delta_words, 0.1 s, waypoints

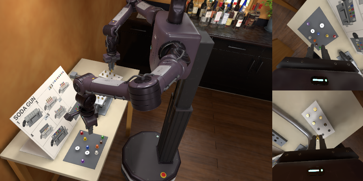R -106 840 1186, 0 100 0, 85 1 53, 11. L -159 795 603, 0 100 0, -53 0 85, 25. Base. Camera 1812, 6 66 75, 100 -9 0

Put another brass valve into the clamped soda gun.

R left 1 up 20 near 10 tipaway 0 close 11 L left 1 near 1 tipaway 0 B500500500
